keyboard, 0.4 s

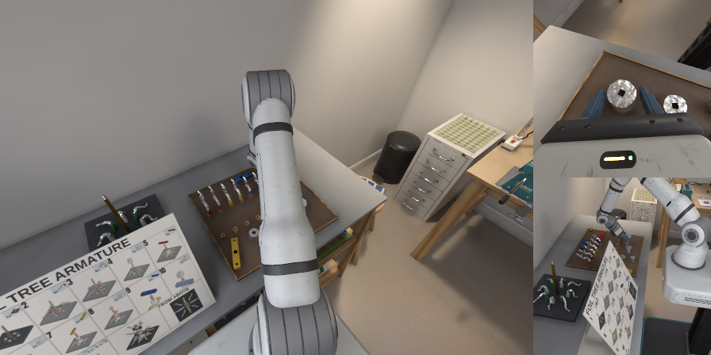R 116 729 570, 62 71 -34, -47 -1 -88, 62. Base. Camera 781, 0 72 69, 100 0 0

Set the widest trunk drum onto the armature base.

> x8
